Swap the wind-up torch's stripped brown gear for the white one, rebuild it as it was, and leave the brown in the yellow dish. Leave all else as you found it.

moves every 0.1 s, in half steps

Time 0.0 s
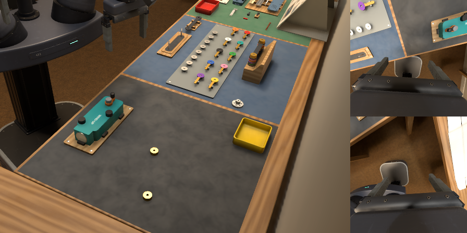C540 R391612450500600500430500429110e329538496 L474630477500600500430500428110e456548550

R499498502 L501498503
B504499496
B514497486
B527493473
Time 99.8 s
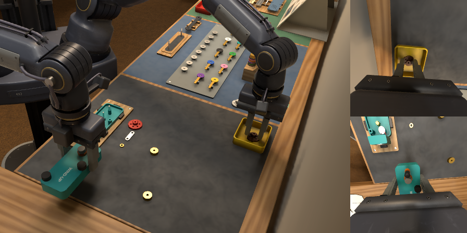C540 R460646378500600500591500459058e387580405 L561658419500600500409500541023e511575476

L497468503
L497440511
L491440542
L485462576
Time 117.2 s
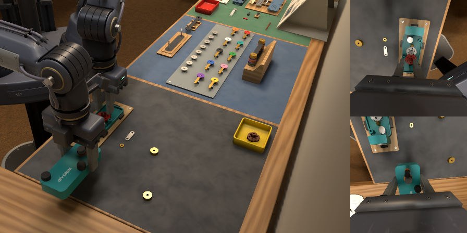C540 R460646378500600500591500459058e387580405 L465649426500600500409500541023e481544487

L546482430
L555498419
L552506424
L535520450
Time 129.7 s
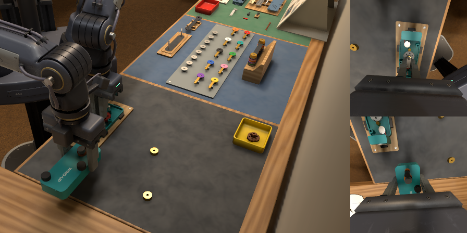C540 R460646378500600500591500459058e387580405 L463653424500600500409500541010e481546483

hold
hold
hold
L499498501499500499513
hold
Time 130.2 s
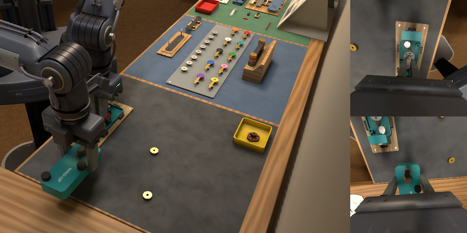C540 R460646378500600500591500459058e387580405 L463653424500600500409500541010e481546483

hold
hold
hold
hold
L501484501
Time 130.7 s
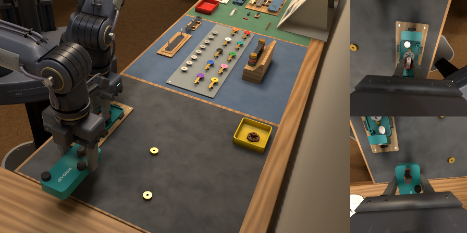C540 R460646378500600500591500459058e387580405 L463653424500600500409500541023e481546483

L506458503
L525444512500500500537
L556450521
L582464527
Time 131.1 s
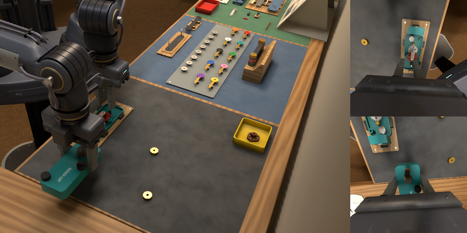C540 R460646378500600500591500459058e387580405 L467645425500600500409500541023e482543491

L592474528
L593478530
L594478531
R504498513 L594478531
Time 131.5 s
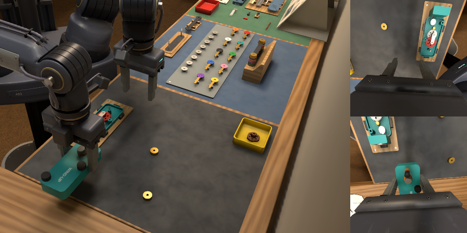C540 R460646378500600500591500459058e387580405 L489639432500600500409500541060e485542501

R514498534 L593480530
R525496557 L597478531
R533496571 L594478531
R537496578 L591478531
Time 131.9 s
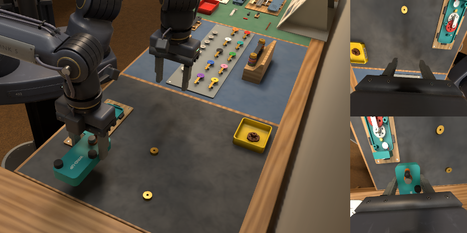C540 R465646388500600500591500459058e390578408 L509635438500600500409500541060e487542506

R536498580 L587480530
R536498580e531500517 L575484525
R536496580 L558488519
R536496580 L535490510
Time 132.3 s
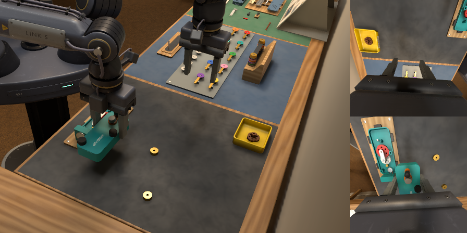C540 R473645405499600500591500459058e396577412 L526631443500600500409500541060e490543507

R534496575 L513494504
R530498566
R525498557
R518498544
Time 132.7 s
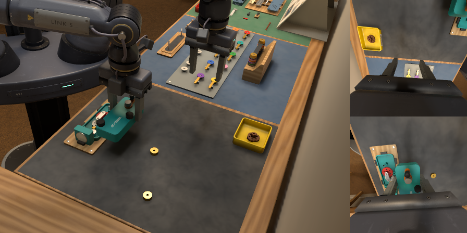C540 R480645419499600500591500459058e403576417 L528631444500600500409500541060e490544507

R514496531
R505496517
R501498507
hold
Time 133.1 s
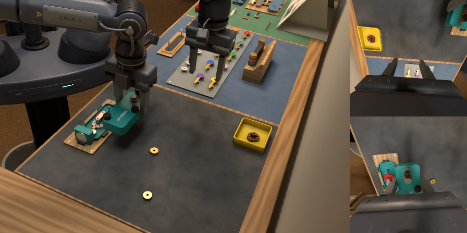C540 R483645424499600500591500459058e405576419 L528631444500600500409500541060e490544507

R497498500
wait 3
L496498501
R494498500
hold
R497498500
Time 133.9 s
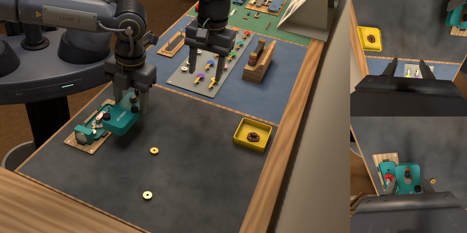C540 R482645423500600500591500459058e405576419 L527631444500600500409500541060e490543507

hold
hold
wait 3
R473498512
R447500523500498500500
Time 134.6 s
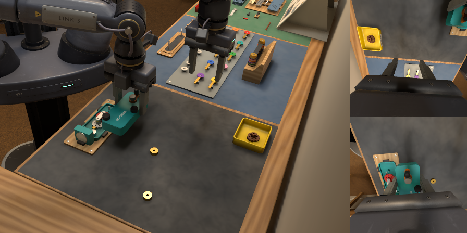C540 R481645424499600500591500459058e403575419 L527631444500600500409500541060e490543507

R434502530
R434504530
R446508525e462486487
R464512515
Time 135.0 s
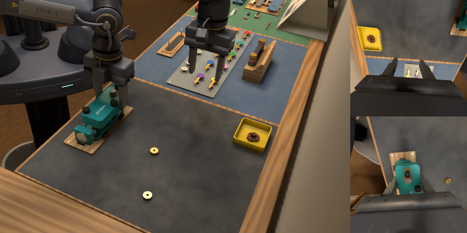C540 R468647430500600499591500459058e393569416 L527631444500600500409500541060e490544507

R482518507
R491518503
R494514500
hold
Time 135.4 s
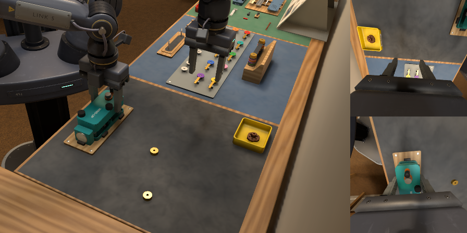C540 R466650431499600500591501459058e392570415 L527631444500600500409500541060e490544507

hold
hold
R499500501
R500504500
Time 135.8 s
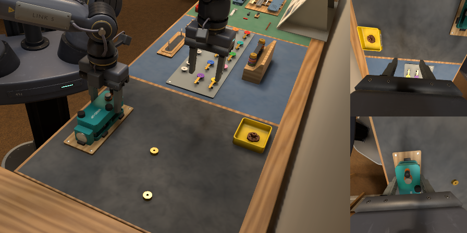C540 R466651431499600500591500459058e392570415 L527631444500600500409500541060e490544507

R500506500
R497508500
R496508501
R497506500
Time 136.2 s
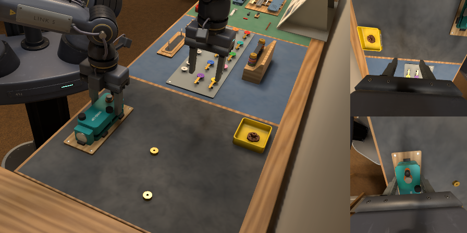C540 R466653430499600500591500460058e393571414 L527631444500600500409500541060e490544507

R497502500
R499502501
hold
R496502501
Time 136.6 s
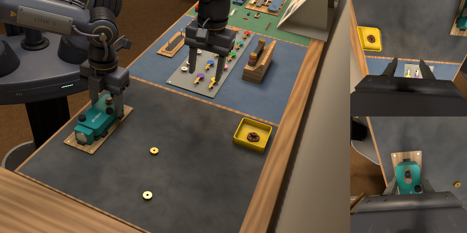C540 R466653430499600500591501459058e393571414 L527631444500600500409500541060e490544507

hold
R496502501
R499502501
hold
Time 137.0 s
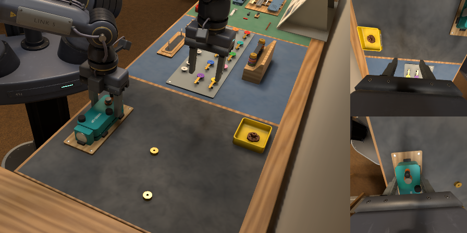C540 R466654430499600500591501460058e393571414 L527631444500600500409500541060e490544507

R499500501
R497502500
hold
R497502500
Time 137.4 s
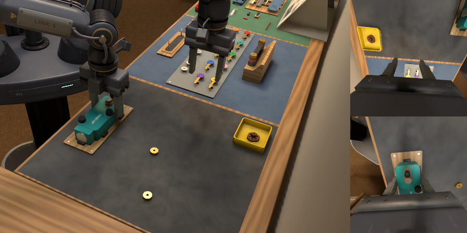C540 R466655430499600500591500459058e393571414 L527631444500600500409500541060e490544507

R499502501
hold
hold
R497500500500500500519
hold
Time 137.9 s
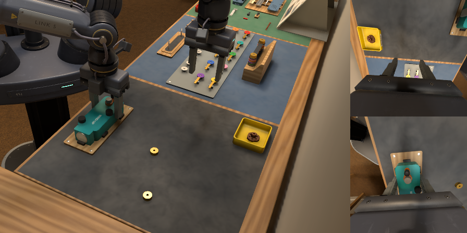C540 R466655430499600500591500459058e394572414 L527631444500600500409500541060e490544507

hold
hold
hold
R497498503
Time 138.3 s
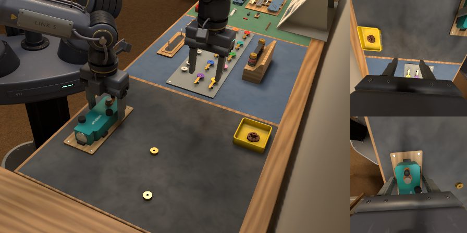C540 R466655430499600500591501459077e394572414 L527631444500600500409500541060e490544507

R497492503500496500500
R499468501500474500500
R499446499499450499460
R499442496499438499460
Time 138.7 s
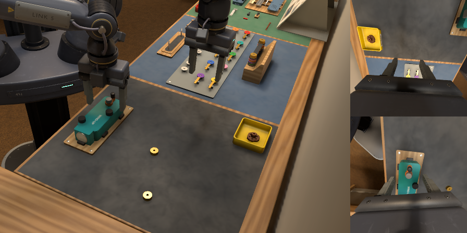C540 R466649430500600500597500477077e392570414 L527631444500600500409500541060e490544507

R500452494500436500460
R503470492500440500460e497514489
R503488489500444500465
R504498485500448500500
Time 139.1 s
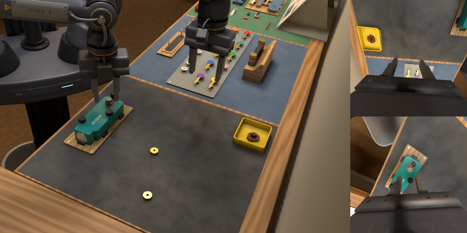C540 R467643428500600500597500525037e391572412 L527631444500600500409500541060e490544507

R504498485500450500500
R503500486500448500500
R503500486500448500500
R503504489500448500500
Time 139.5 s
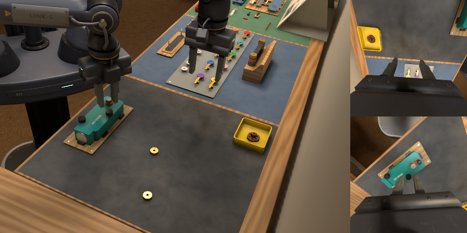C540 R468643425500600500580500560026e392575411 L527631444500600500409500541060e490544507

R503510492499450499500
R500516494499450499500
R499520496500450500500e503526486
R499522499500454500500e503528486
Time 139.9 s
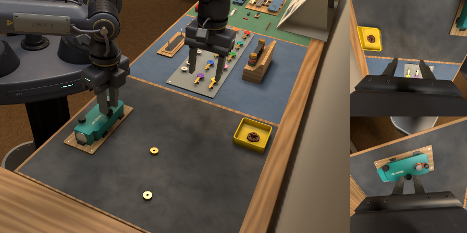C540 R469647423500600500554500584026e392579409 L527631444500600500409500541060e490544507

R499522501500460500500
R499514501500474500500
hold
hold
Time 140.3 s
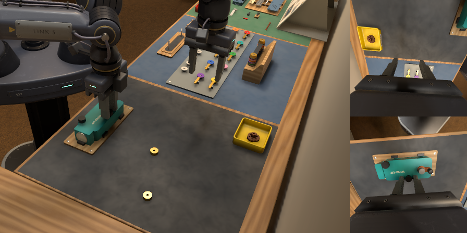C540 R469650423500600500540500592026e393582407 L527631444500600500409500541060e490544507

hold
R496498501500500500484
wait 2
R499498501
hold
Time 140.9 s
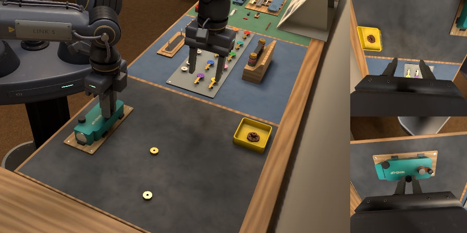C540 R468649423500600500540500592017e393582407 L527631444500600500409500541060e490544507

hold
R499498501499526499500
R499498501499572499500
R499498501501604499500e501482510
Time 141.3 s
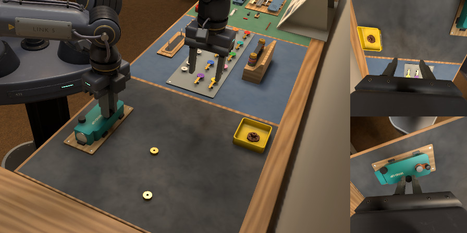C540 R469649423500600500568500574017e393580408 L527631444500600500409500541060e490544507

R497498500500616500500
R497498500500618500500
R497498500500618500500e501480513
R497498500500618500500
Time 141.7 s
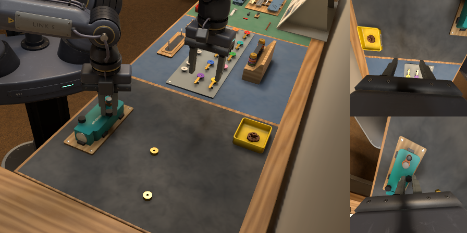C540 R469650423499600500600501497017e393576411 L527631444500600500409500541060e490544507

R497498500500618500500
R497498503500616500500
R497498503500614500500
R499498501500618500500e504480518
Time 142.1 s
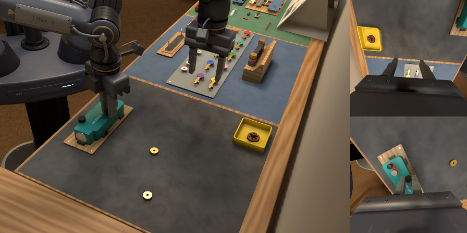C540 R469650423499600500564501423017e394570416 L527631444500600500409500541060e490543507

R497498500500616500500
R497498500500618500500
R497498500500616500500
R499498501500618500500e505480523
